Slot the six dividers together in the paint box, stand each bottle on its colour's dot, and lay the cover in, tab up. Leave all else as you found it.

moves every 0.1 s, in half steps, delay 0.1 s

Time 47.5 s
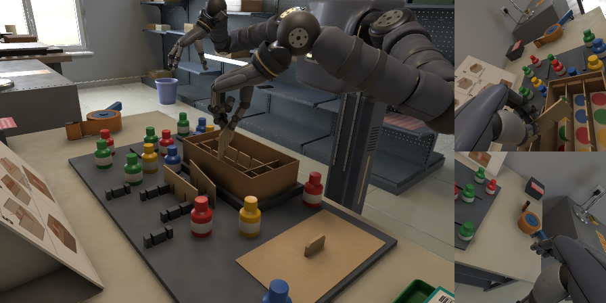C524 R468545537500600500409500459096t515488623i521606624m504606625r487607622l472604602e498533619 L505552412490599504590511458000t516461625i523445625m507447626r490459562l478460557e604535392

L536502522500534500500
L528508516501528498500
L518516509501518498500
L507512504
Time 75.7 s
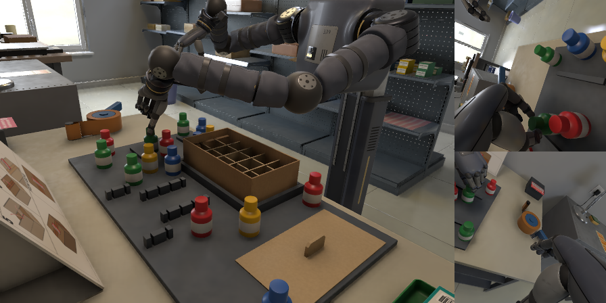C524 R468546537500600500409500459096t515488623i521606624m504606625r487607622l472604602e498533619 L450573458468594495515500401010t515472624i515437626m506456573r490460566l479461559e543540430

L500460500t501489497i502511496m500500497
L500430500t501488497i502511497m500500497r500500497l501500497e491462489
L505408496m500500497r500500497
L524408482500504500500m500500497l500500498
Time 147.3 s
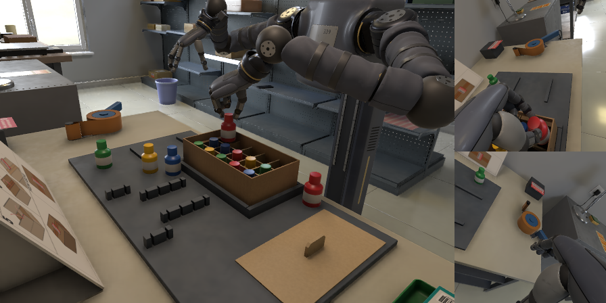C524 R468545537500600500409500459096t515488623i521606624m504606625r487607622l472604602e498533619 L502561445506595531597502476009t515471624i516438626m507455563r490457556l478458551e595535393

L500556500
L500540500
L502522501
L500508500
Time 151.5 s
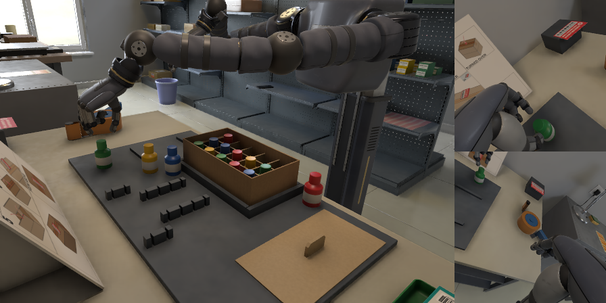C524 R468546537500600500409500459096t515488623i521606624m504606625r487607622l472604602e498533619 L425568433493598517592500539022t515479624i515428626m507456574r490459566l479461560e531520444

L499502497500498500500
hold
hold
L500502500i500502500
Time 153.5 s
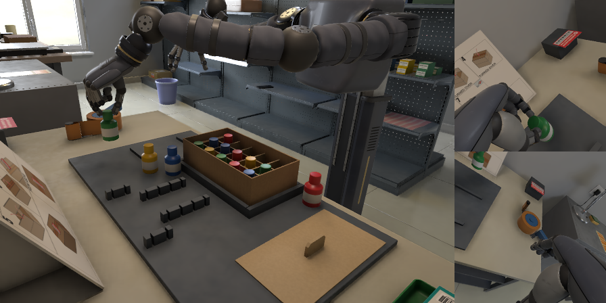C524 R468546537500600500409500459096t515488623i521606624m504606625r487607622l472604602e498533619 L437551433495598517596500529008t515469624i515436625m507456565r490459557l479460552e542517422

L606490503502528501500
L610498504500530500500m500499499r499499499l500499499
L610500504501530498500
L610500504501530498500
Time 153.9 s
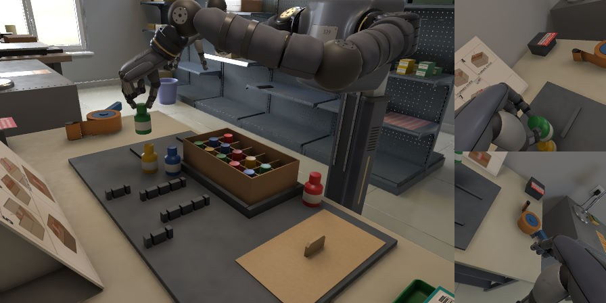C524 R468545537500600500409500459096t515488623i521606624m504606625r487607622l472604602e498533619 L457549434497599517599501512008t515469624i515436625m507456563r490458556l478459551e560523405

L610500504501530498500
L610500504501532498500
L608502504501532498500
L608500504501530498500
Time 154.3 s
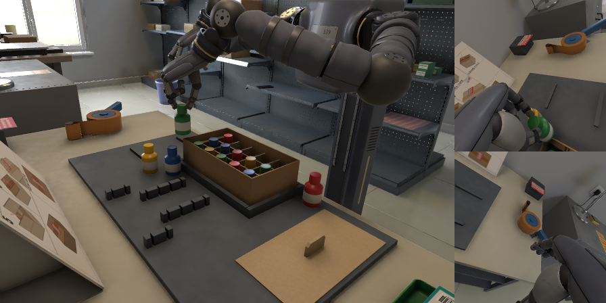C524 R468546537500600500409500459096t515488623i521606624m504606625r487607622l472604602e498533619 L481549435501599517599501490008t515469624i515436625m507455563r490458556l478459551e578525395

L608500504501530498500
L608500504501530498500e592490474
L592504503503526499500
L562512501503518499500
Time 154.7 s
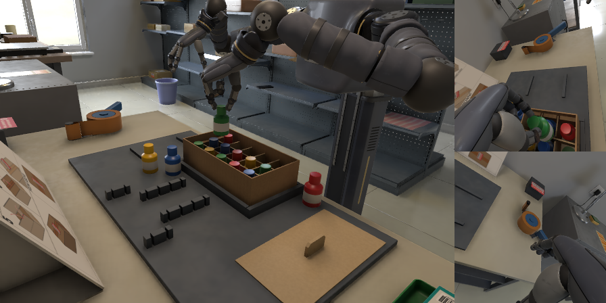C524 R468545537500600500409500459096t515488623i521606624m504606625r487607622l472604602e498533619 L506550436505599516595500468008t515469624i515436625m507455563r490458556l478459551e597524390

L531514501501510498500
L510508499
hold
hold
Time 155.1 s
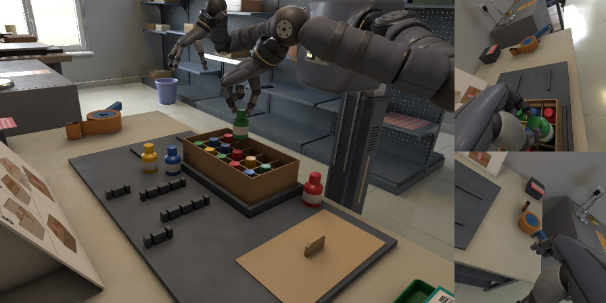C524 R468546537500600500409500459096t515488623i521606624m504606625r487607622l472604602e498533619 L510552436506598516593500463008t515469624i515436625m507455563r490458556l478459551e600524390

hold
L500512500502500501500
L498528499501500503500
L499552497
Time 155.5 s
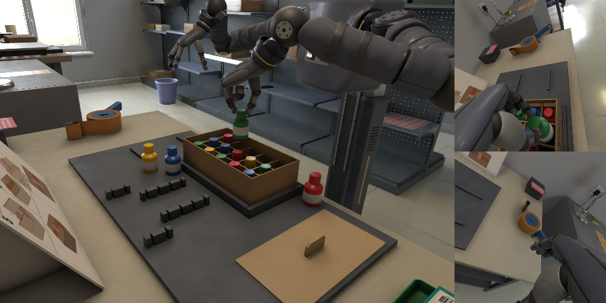C524 R468546537500600500409500459096t515488623i521606624m504606625r487607622l472604602e498533619 L510554436506598517593501463008t515469624i515436625m507455563r490458556l478459551e601526390

L501568498
L500572500
L500564500
L500544500
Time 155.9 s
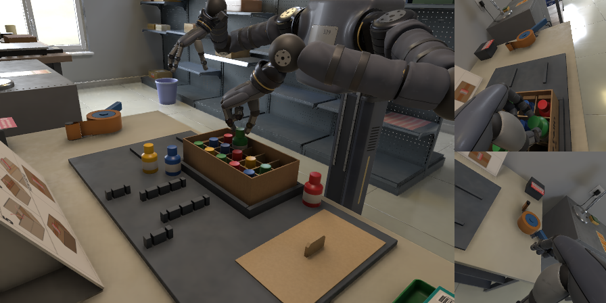C524 R468545537500600500409500459096t515488623i521606624m504606625r487607622l472604602e498533619 L510567436506598517593501463008t515469624i515436625m507455563r490458556l478459551e603530390

L500524500
L500510500
hold
hold
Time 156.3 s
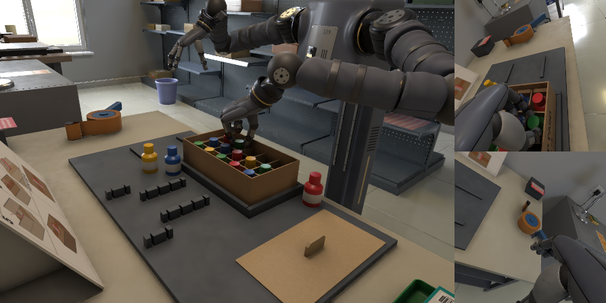C524 R468545537500600500409500459096t515488623i521606624m504606625r487607622l472604602e498533619 L510572436505598517593501463008t515469624i515437625m507455563r490458556l478459551e604531391

hold
hold
hold
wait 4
L500500500t501495499i501505499
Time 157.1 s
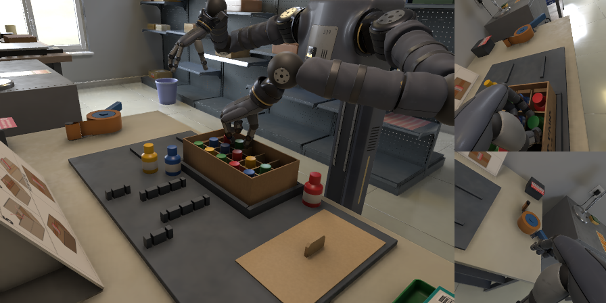C524 R468545537500600500409500459096t515488623i521606624m504606625r487607622l472604602e498533619 L510572435505598517593501463009t516469624i515436625m507455563r490458556l478459551e604531391

Lt500501500i500501500
Lt500502500i500499500
L500496500t500502500i500497500
L498482499t500503500i500496500
L488466499t500506500i500494500m500501503r500501502l500501501
L459462497496500502500m500501506r501503503l501503503
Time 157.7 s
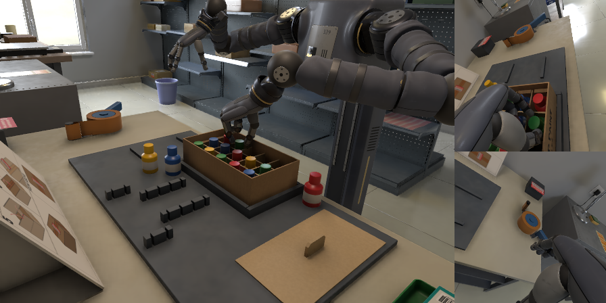C524 R468545537500600500409500459096t515488623i521606624m504606625r487607622l472604602e498533619 L509568435505598516593501463016t515474624i515431625m507456564r490458557l478459551e602530391

L428468493493500503500t500504500i500497500m499500506r500501506l501502505
L408482490492500502500m499500506r500501504
L400494488492500502500i500499500m500500505r500500503l500500502e408502523
L400500488491500503500m500500502r500500502l500500502e410496527
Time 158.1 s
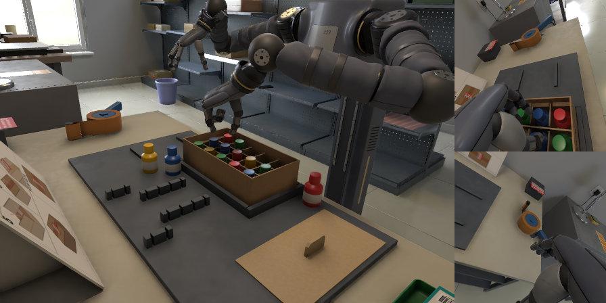C524 R468546537500600500409500459096t515488623i521606624m504606625r487607622l472604602e498533619 L494564433504599512593500463021t515478624i515428625m506456571r490460562l479461556e585531394

L400500488489500505500m500500502r500500502
L400500488489500505500r500500502l501500502
L398500487491498503500r500500502
L400502488491498503500m500500501r500500502l500500502
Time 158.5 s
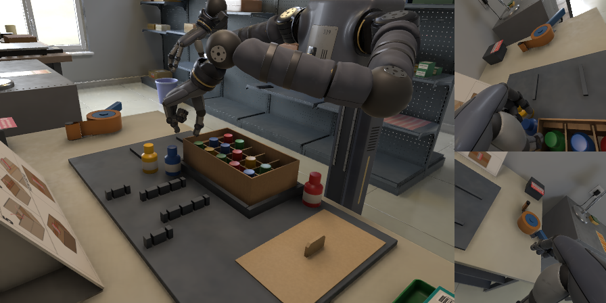C524 R468545537500600500409500459096t515488623i521606624m504606625r487607622l472604602e498533619 L472564431502600506593500463021t515478624i515428625m506456574r490460564l479461558e566530402

L407508488491500503500
L436520491492500504500
L469528496
L491522496
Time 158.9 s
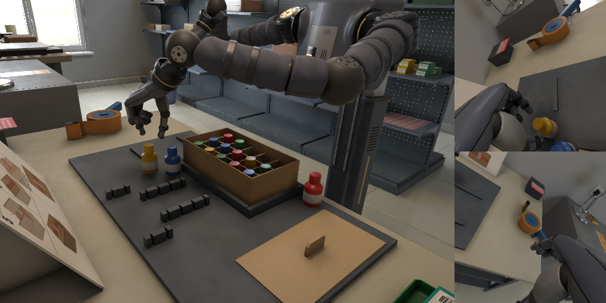C524 R468546537500600500409500459096t515488623i521606624m504606625r487607622l472604602e498533619 L455567429501600500593499463021t515478624i515428625m506457574r490460566l478461560e555529411

L499508497
hold
hold
L500510500t500497500i500503500
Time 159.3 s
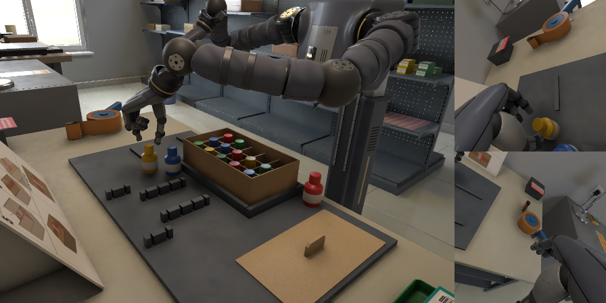C524 R468545537500600500409500459096t515488623i521606624m504606625r487607622l472604602e498533619 L455569429500600500593500463021t515478624i515428625m506457574r490460566l478461560e555530411

L501518498t500490500i500511500
L501522498t500497500i500503500
L500518500i500501500
L502512501t499498500i500504500
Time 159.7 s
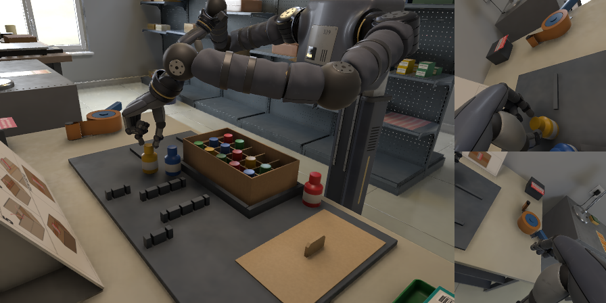C524 R468546537500600500409500459096t515488623i521606624m504606625r487607622l472604602e498533619 L455572428500600500593500464013t515473624i515433625m506457574r490460566l478461560e555532411

Lt500497500i500504500
Lt500497500i500505500
L500494500t501500500i500502499
L500478500t501496499i501506498m500500499r500500499l501500499
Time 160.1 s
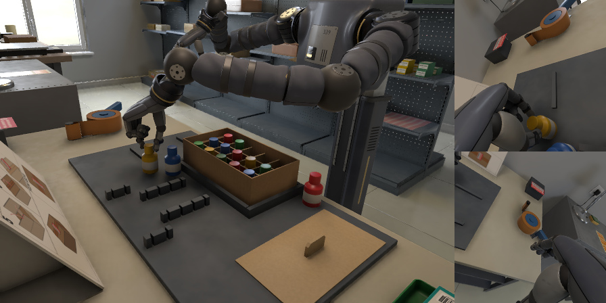C524 R468545537500600500409500459096t515488623i521606624m504606625r487607622l472604602e498533619 L455573428500600500593500463011t515472624i515436626m506456574r490460566l478461560e555532411

L500456500t500491498i501509497m500500497r500500497l501500497e497474493
L504426501t500488497i501510497e497462491
L513404499m500500497r500500497l501500497e502456487
L542410499500504500500m500500497r500500497l501499497e524464471
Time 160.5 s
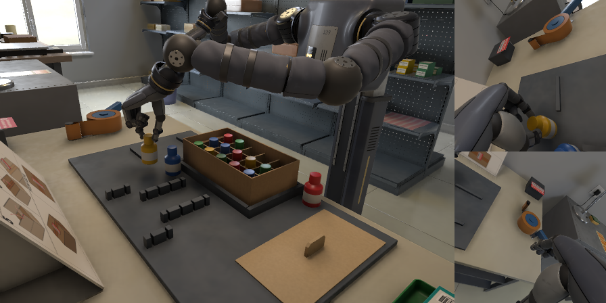C524 R468545537500600500409500459096t515488623i521606624m504606625r487607622l472604602e498533619 L456559428500600500593500464008t515471624i515438625m506456571r490460563l479461556e555525409

L573432498m500500497r500500497e553476453
L598464498501506498500m500500497r500500497l500500498
L610486497501508498500m500500497r500500497l500500498
L615500497501508498500
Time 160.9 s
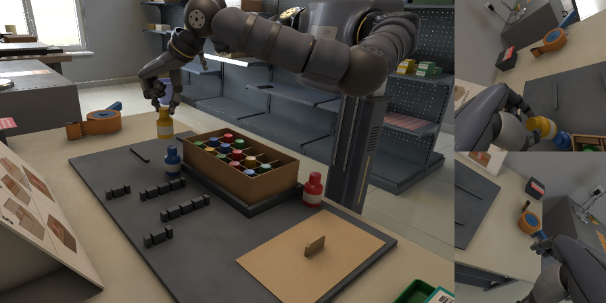C524 R468545537500600500409500459096t515488623i521606624m504606625r487607622l472604602e498533619 L475549428500600500591500460008t515470624i515438625m507456567r491460559l479461553e570523399

L614502499501506498500m500500497r500499498l500499498
L614502499501506498500
L615502497501508498500m500500497l500499499
L615502497501508498500m500499498r499499499l500499499
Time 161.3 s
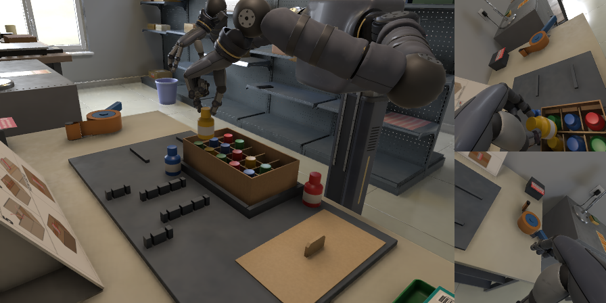C524 R468546537500600500409500459096t515488623i521606624m504606625r487607622l472604602e498533619 L499549427499600500589500455008t515470624i515438625m507456564r491459557l479460551e591524391

L609502498501508498500
L582510499
L550518500501504498500r500498499l500499500
L522514500
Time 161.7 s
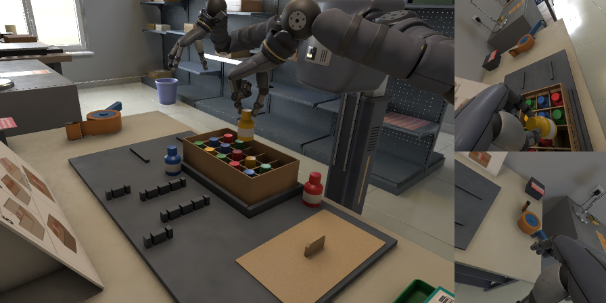C524 R469545537500600500409500459096t515488623i521606624m504606625r487607622l472604602e498533619 L516551427500600500588500452009t515470624i515438625m507455563r490458556l478458551e609522389

hold
hold
hold
L501514503497500501500
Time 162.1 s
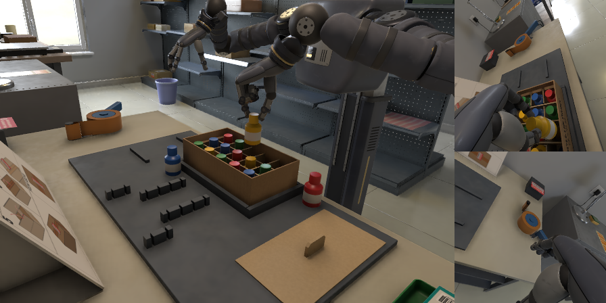C524 R468546537500600500409500459096t515488623i521606624m504606625r487607622l472604602e498533619 L517552427500600500587500452009t515470624i515438625m507455563r490457556l478458551e610522389

L501532506496500499500e502502501
L501554506496500499500e506506502
L501568503e511512502
L500574500
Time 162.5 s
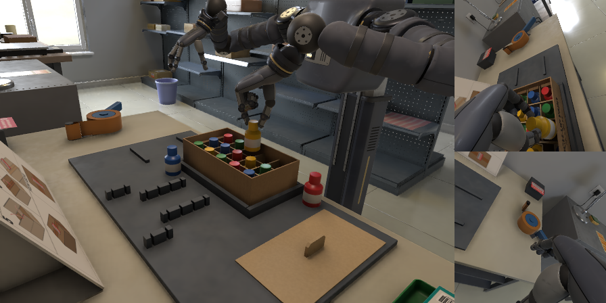C524 R468546537500600500409500459096t515488623i521606624m504606625r487607622l472604602e498533619 L517562428500600498587498451009t515470624i515438625m507455563r490457556l478458551e611524389

L500564500
L500544500
L500524500
L500510500
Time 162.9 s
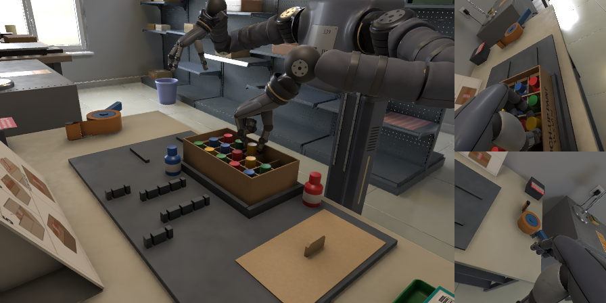C524 R468545537500600500409500459096t515488623i521606624m504606625r487607622l472604602e498533619 L517572428500600498587499452009t515470624i515438625m507455563r490457556l478458551e612526390

hold
hold
hold
hold
hold
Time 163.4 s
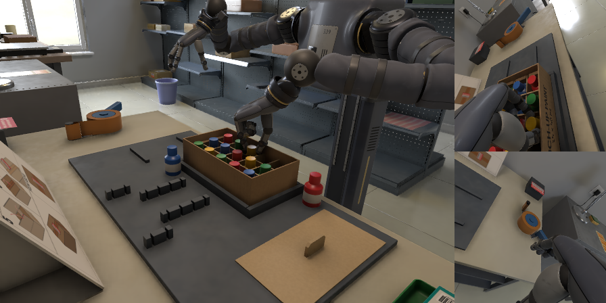C524 R468545537500600500409500459096t515488623i521606624m504606625r487607622l472604602e498533619 L517572428500600497587499452009t515470624i515438625m507455563r490457556l478458551e612527390

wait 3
Lt502493499i501506499
L500500500t500498500i500501500
Lt500501500i500499500
L500496500t500502500i500498500
L497480501t500504500i500497500
L486464500500504500500t500505500i500495500m500500501r500501501l500500501
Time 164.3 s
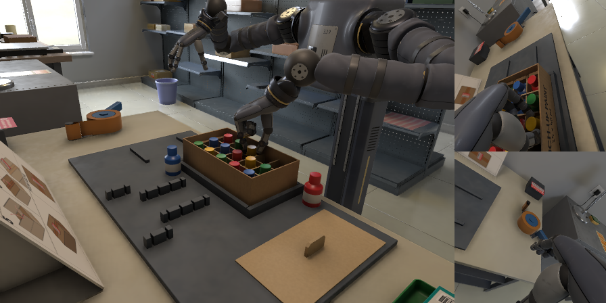C524 R468546537500600500409500459096t515488623i521606624m504606625r487607622l472604602e498533619 L517571428500600498587499452013t515473624i515435625m507455563r490457556l478458551e612526390

L455460499500512500500t500505500i500494500m500501505r500502504l500502504
L422466498502518501500i500495500m500500506l501503504
L398482497503522499500m500500506r500501506l500501503
L392494496501524498500m500500506l500500502
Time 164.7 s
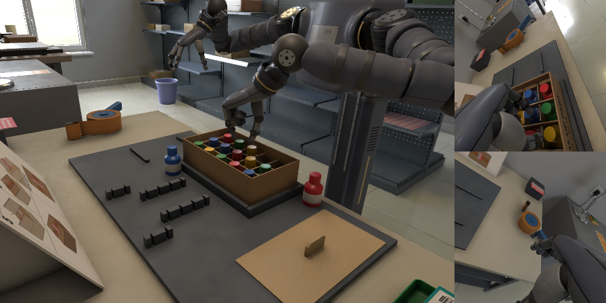C524 R468545537500600500409500459096t515488623i521606624m504606625r487607622l472604602e498533619 L502564427500600499581499442021t514478624i515429625m507456569r490459561l478460555e596529391

L392500496500526500500i500499500r500501504e384504531
L394500497502526501500t501501500m499501503r500500502l501500502
L392500496502526501500r500500502
L398506497500524500500m500500501r500500502l500500502
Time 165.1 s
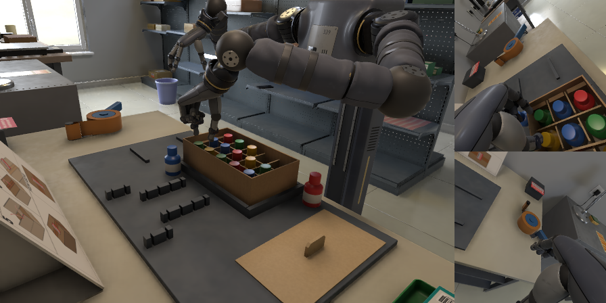C524 R468545537500600500409500459096t515488623i521606624m504606625r487607622l472604602e498533619 L479564427500600500568500427021t515478624i515428625m506457574r490460565l479460557e570530400

L430518497499516502500
L466530497499506502500l500500501
L491522496
L499508497499500502500
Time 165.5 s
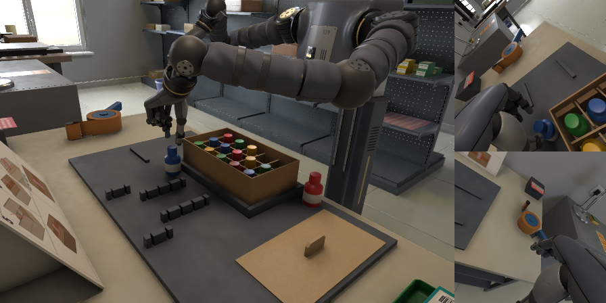C524 R468546537500600500409500459096t515488623i521606624m504606625r487607622l472604602e498533619 L469568427500600500562500422022t515479624i515428625m506456574r490460566l478460558e560530407

Ll501501501
hold
L500502500t500496500i500503500
L501510498t500489500i500511500
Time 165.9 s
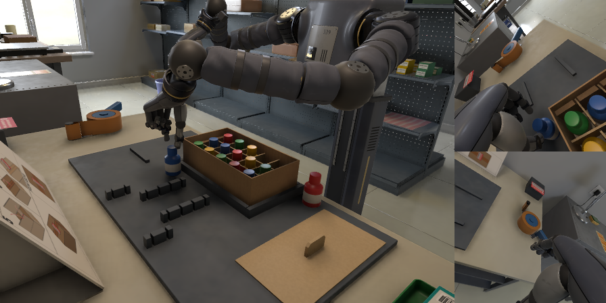C524 R468546537500600500409500459096t515488623i521606624m504606625r487607622l472604602e498533619 L469568426500600500562500422021t515478624i515428625m506456574r490460566l479461559e560530407

L501518498t500496500i500504500m500500499r500500499
L500522500i500502500m499500500r499500500
L500518500t500497500i500504500r499500500
L500510500t500497500m500500501r500500501
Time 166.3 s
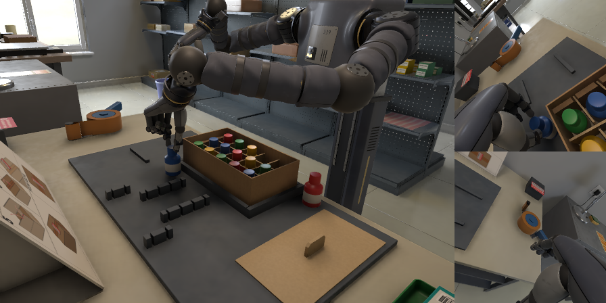C524 R468546537500600500409500459096t515488623i521606624m504606625r487607622l472604602e498533619 L469572426500600500562500422013t515473624i515434625m506456574r490460566l479461559e560532407

Lt500496500r501500500
Lt500498499i500503499
L500498500t500493498i501507498m500500498r500500498l500500498
L500482500t501489497i502511496m500500497r500500497
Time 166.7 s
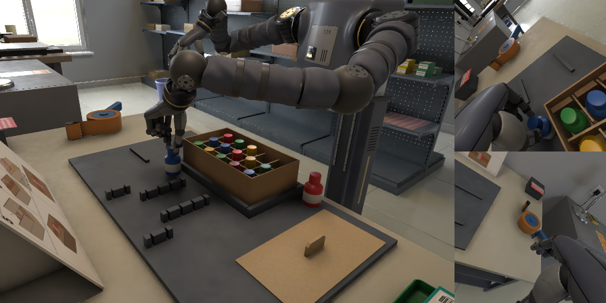C524 R468546537500600500409500459096t515488623i521606624m504606625r487607622l472604602e498533619 L469573426500600500562500422009t515471624i515437625m506456573r490460565l479461558e560532407

L500458500m500500497r500500497l501500497
L500426500t501489497i501511497m500500497r500500497
L504404501t501488497m500500497r500500497l501499497e494452491
L521408497500502500500m500500497r500500497
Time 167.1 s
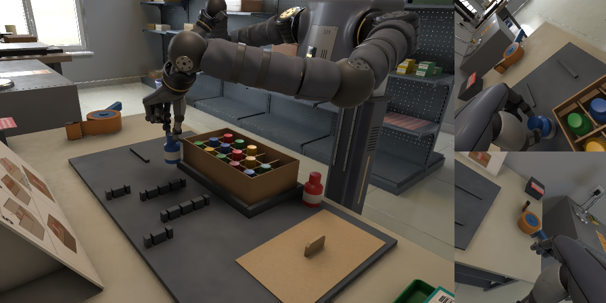C524 R468545537500600500409500459096t515488623i521606624m504606625r487607622l472604602e498533619 L470556426500600500562500422008t515470624i515437625m506456570r491460561l479460555e559526406

L543428493500506500500
L574460487501510498500t501489497m500500497r500500497l500500498
L598486483501514498500
L609502484501516498500m500500497l500500498
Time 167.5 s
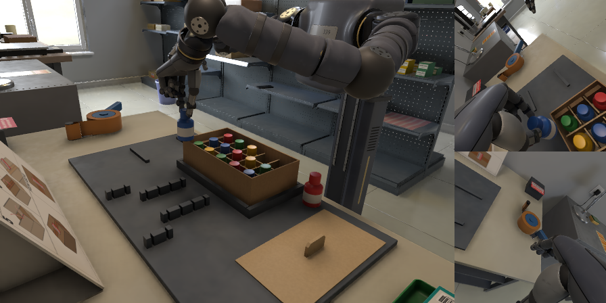C524 R468546537500600500409500459096t515488623i521606624m504606625r487607622l472604602e498533619 L484549424500600500557500418008t515470624i515437625m507456567r491460559l479460553e570524399

L609502484500516500500m500500497r499499498l500499499e594504459
L609500484500514500500
L609500484501514498500
L609502484501516498500m500499499r500498499l500499499
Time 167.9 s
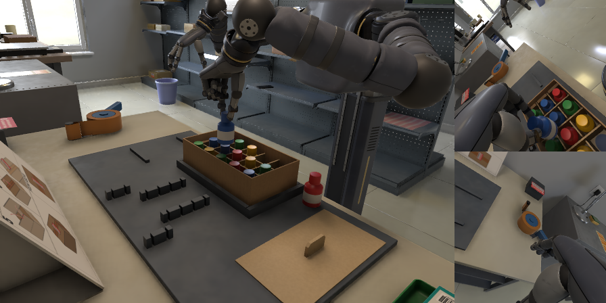C524 R468545537500600500409500459096t515488623i521606624m504606625r487607622l472604602e498533619 L510549420499600499547500411008t515470624i515437625m507456564r490459557l479459552e590524391

L602504484501516498500
L577510489501512498500
L548514493
L521512497
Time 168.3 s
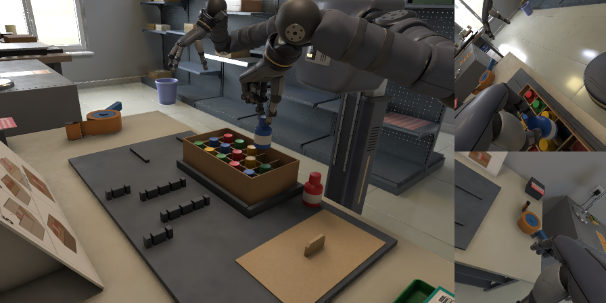C524 R469545537500600500409500459096t515488623i521606624m504606625r487607622l472604602e498533619 L524551418500600500540500409009t515470624i515437625m507455563r490458556l478458551e605523389

L506506499501502498500
hold
hold
L499512502
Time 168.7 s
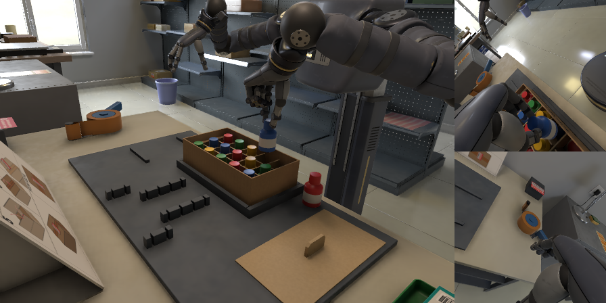C524 R468546537500600500409500459096t515488623i521606624m504606625r487607622l472604602e498533619 L524552418500600500540500408009t515470624i515437625m507455563r490458556l478458551e606524389

L499530502
L501554503
L500570500
L500572500
